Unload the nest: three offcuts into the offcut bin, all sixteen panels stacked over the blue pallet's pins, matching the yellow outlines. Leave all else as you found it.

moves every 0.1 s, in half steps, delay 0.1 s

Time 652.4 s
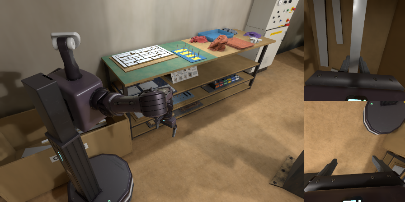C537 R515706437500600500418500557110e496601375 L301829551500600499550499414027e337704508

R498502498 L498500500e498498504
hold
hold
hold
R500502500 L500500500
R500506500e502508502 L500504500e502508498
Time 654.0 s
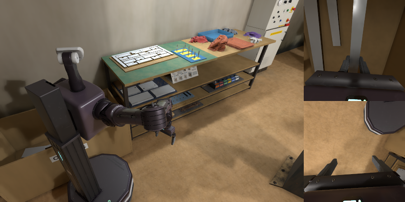C537 R515727437500600500418500557110e497622375 L301849551500600500550500414027e332720512

R498538498e500542500 L500538500e511548493
R500540498e500542500 L498538500e507546495
R500542498e502544502 L500542500e495538505
R500544498e502544502 L500544500e491536507
R500544500e502544500 L500542500e493538505
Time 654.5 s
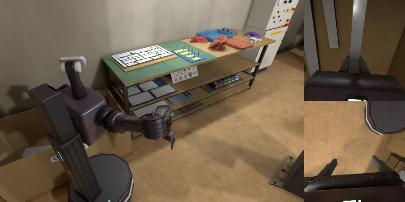C537 R515738437500600500418500557110e497633375 L301861551500600500550500414027e332732512

R498540498e502542500 L498538500e507546495
R498540498e500542500 L500538500e507546495
R500540498e502542500 L500540498e498540502
R500540500e502544500 L498540500e495538505
R498540498e500542500 L500538502e506544497
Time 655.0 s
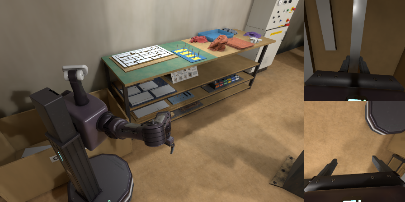C537 R515750437500600500418500557110e497645375 L301872551500600500550500414027e332743512

R498540498e502542500 L500540500e502542500
R500540498e502542500 L500540500e500540500
R500540500e502542500 L500538502e507546495
R500540500e502542500 L500540500e506544497
R500540498e500542500 L498540498e506546497
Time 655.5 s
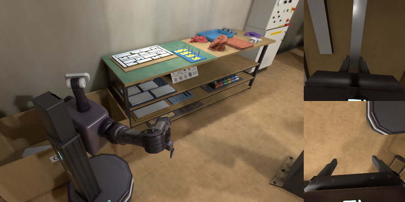C537 R515761437500600500418500557110e497656375 L301883551500600500550500414027e333756511

R500536498e498540500 L500536500e520554486
R498528498e496536499 L500528500e534560474
R498518500e498524500 L500518500e520538484
R500508500e500512500 Le504512499
hold
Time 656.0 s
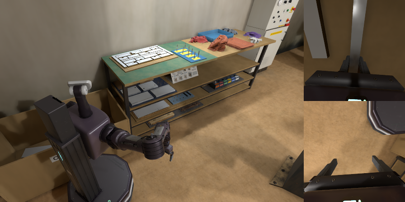C537 R515769437500600500418500557110e496664375 L301891551500600500550499414027e337767508

hold
L500500500
hold
L500498500500500500519
L500500500
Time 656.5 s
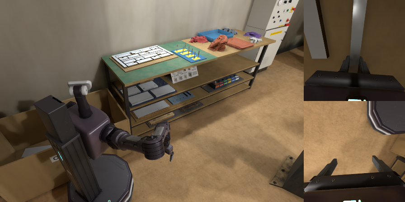C537 R515769437500600500418500557110e496664375 L301892551500600500550500414027e337766508

hold
hold
hold
hold
hold
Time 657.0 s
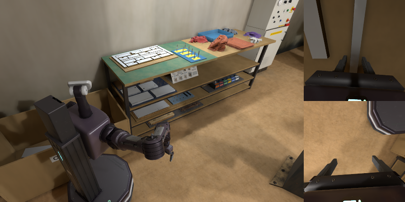C537 R515769437500600500418500557110e496664375 L301892551500600500550500414046e336766509

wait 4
L502500500
hold
hold
hold
R498498498 L500498500
R498492498e500494500 L500492500e502496496
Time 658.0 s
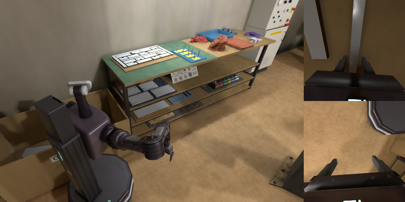C537 R515769437500600500418500557110e496664375 L301892552500600499550500414046e336766509

R500486500e502486500 L500486498e502488498
R500478500e502480502 L498478500e500478500
R500472498e502474500 L500472500e498470502
R498466498e502466500 L500464500e498464502
R498460498e502462500 L500458500e502462498
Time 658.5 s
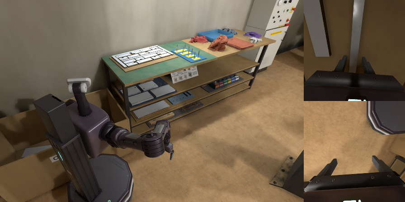C537 R515763437500600500418500557110e496657375 L301885552500600499550499414046e337760508

R500454500e500458500 L500454500e511464491
R500448500e496456499 L500448498e520470484
R500454498e498458500 L500454498e511464493
R498458498e500460500 L500460498e502460500
R498460498e502462500 L500460500e500460500
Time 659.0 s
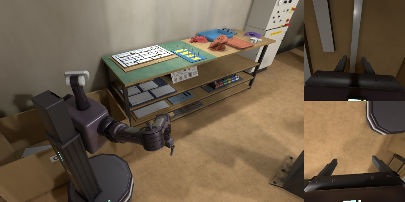C537 R515750437500600500418500557110e495645374 L301873551500600500550500414046e340750506

R498460498e502462500 L500460500e500460500
R498462498e504464501 L500462500e498458504
R500462500e502462500 L500460500e500460502
R500462500e504462502 L500462500e498460500
R500458498e502462500 L500460500e502462498
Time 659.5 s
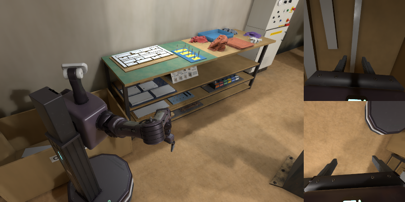C537 R515739437500600500418500557110e495635374 L301862551500600500550500414046e340739506

R498458498e500462500 L500460500e502462498
R498462498e502462500 L502460500e502460500
R498462500e504462502 L500462498e498458502
R500462500e504462502 L500462500e498458504
R500460498e502462500 L498462500e498460502
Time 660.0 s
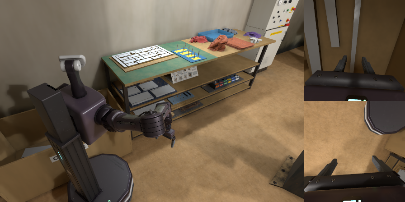C537 R515729437500600500418500557110e495624375 L301851551500600500550500414046e340729506

R498460498e500464500 L500460500e500462500
R498460498e502462500 L500460500e500460498
R498460498e502462500 L500460498e500460500
R500462500e502462502 L498460498e500458502
R498462500e504462502 L500460500e500458502
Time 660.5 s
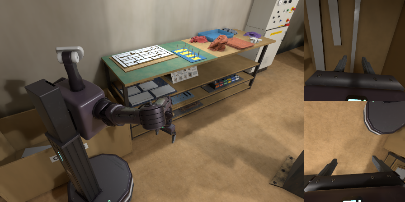C537 R515718437500600500418500557110e495613374 L301840551500600500550500414046e340718506

R498458498e500460500 L500458500e502460498
R498456498e500460500 L500458500e502460498
R500460498e502462500 L500462500e498458502
R500462500e504464501 L500462500e498458504
R498460500e502462500 L500460500e502460500
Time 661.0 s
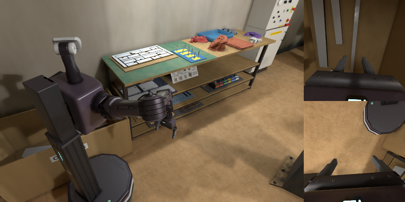C537 R515707437500600500418500557110e495602374 L301829552500600500550500414046e340707506

R498460498e502462500 L500460500e500460500
R498460498e502462500 L500460498e500460500
R500458498e502460500 L498460498e500460500
R500458498e502460502 L500460498e500460500
R498460498e502462502 L500460500e498458502
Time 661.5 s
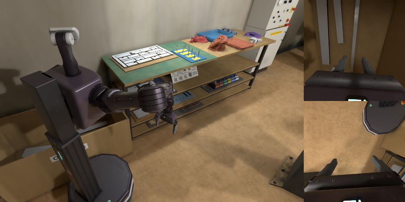C537 R515696437500600500418500557110e495591374 L301818551500600500550500414046e340696506

R498460500e502462500 L500460500e498458502
R498460500e502462500 L498460500e500460502
R498462498e502462500 L498462500e500460500
R498462498e502464500 L500460500e500462500
R500460498e502462500 L500460498e500460500
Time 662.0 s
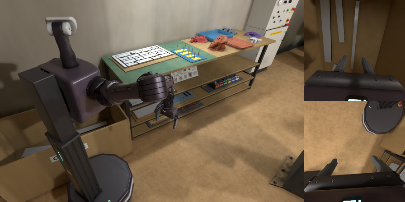C537 R515685437500600500418500557110e495581374 L301808552500600500550500414046e340685506

R500460498e502462502 L500462498e498458502
R498464498e504464502 L500464500e493456507
R498470500e508466503 L498470500e482452514
R498476500e506474503 L498476500e482458514
R500484498e504484501 L500484498e493476505
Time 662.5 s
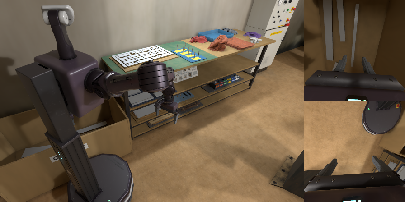C537 R515677437500600500418500557110e496571375 L301799551500600499550499414046e337674508

R498492498 L500492500e500492500
Le502500498
L498498500
R500496500
hold
